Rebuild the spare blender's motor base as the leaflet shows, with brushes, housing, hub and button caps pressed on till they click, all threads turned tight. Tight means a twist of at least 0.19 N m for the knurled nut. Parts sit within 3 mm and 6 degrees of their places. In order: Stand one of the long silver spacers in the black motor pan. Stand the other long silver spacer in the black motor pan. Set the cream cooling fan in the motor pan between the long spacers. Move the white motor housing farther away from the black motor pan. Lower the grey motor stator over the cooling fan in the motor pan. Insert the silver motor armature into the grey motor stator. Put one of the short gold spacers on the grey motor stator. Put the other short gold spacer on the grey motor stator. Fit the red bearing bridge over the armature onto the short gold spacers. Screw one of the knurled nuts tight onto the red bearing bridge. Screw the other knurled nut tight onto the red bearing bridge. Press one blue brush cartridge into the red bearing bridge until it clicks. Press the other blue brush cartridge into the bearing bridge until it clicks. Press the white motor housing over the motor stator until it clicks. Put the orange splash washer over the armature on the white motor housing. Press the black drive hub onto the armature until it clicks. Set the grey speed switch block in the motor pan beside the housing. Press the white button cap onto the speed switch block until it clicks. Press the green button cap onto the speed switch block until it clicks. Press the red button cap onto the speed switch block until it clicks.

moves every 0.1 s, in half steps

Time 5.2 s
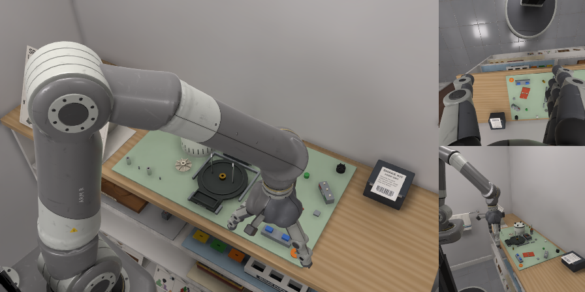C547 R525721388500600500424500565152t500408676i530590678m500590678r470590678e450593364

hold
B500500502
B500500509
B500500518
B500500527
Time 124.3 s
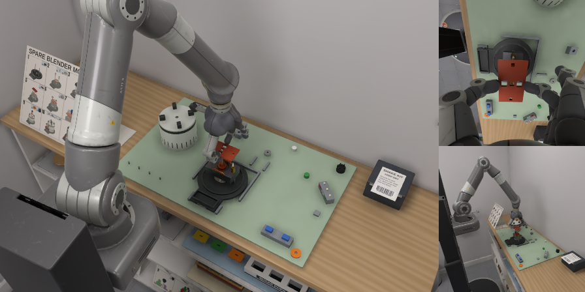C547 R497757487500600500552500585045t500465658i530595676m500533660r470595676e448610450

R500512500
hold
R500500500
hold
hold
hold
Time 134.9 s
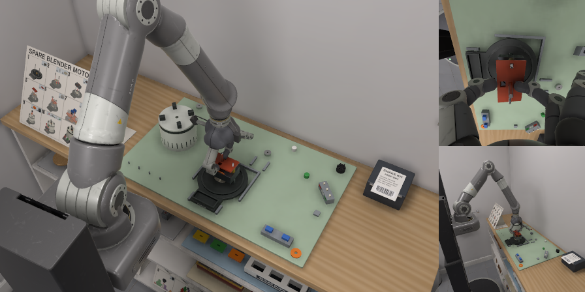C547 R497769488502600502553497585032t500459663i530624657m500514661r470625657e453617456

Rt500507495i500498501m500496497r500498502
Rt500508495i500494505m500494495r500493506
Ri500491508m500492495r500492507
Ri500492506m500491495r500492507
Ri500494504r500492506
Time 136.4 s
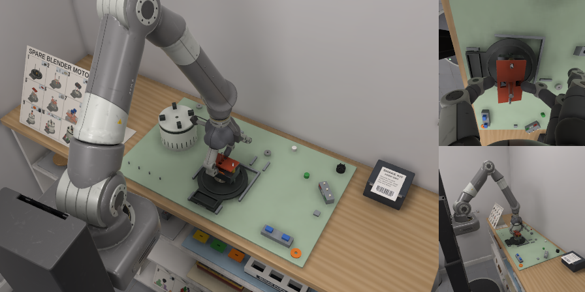C547 R497769488502600502553497585057t500451673i530616664m500531664r470613666e453616456

Rt500500503i500509493m500513505r500505496
Rt500504497i500506495m500505501r500505496
Rt500503495i500503497r500505496
Rt500506491r500505496
Rt500505492i500505496r500505496
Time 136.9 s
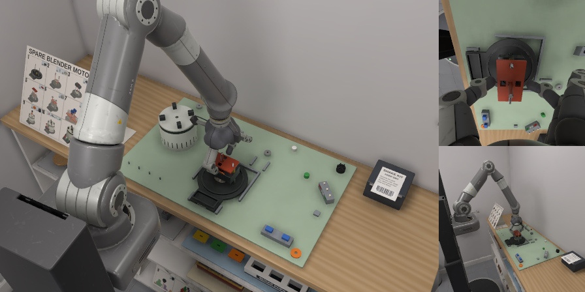C547 R497769488502600502553497585061t500456670i530620661m500539667r470617663e453617456

Ri500505496r500505496
Rr500505496
Rt500500499r500505495
hold
Rr500504496
Rr500503497
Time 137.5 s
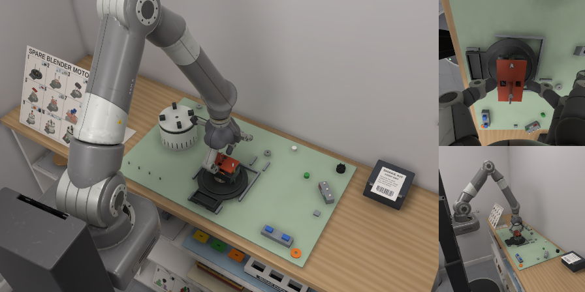C547 R497769488502600502553497585058t500458665i530625657m500540667r470621661e453617456

R500498500r500503497
Rt500501500
R499496498r500503497
R499494498r500503497
R500490500r500503497
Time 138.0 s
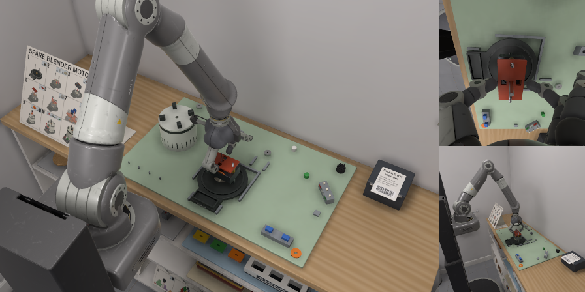C547 R497769488502600502553497585058t500459665i530625657m500540667r470618663e453616455

R500490500r500506494
hold
hold
hold
R503486501500492500500t500507493m500491493
R507470506500480500500t500507497m500498500
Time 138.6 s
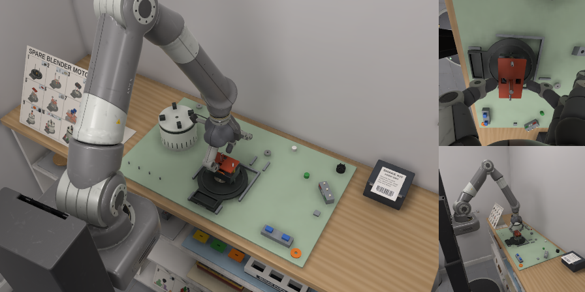C547 R497766488502600502551497586054t500460664i530625657m500537665r470619662e452615454

R518458515500462500500t500502499i500498502m500496499r500504496
R532452522500446500500t500502497i500500499m500498497r500506495
R546454532500434500500t500506497m500492495
R554464538500428500500t500498501i500500499m500500499r500505495
R558478542500428500500t500497501i500503497m500501499r500503497
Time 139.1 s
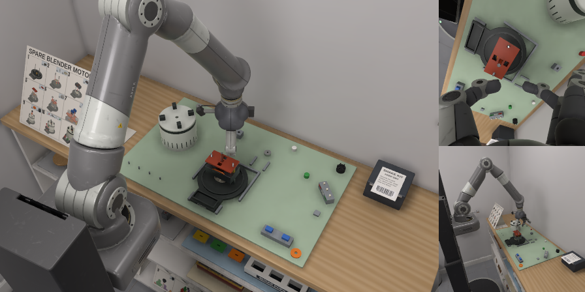C547 R507755495501600503501497600040t500467659i530620661m500530661r470623658e458612448

R562488546500428500500t500500499m500497499
R562502546500428500500m500499498e552536515
R562512546501428502500m500496499e556544520
R560528546501428502500t500505500
R559544544500426500500t500503499i500504497m500497499r500499501
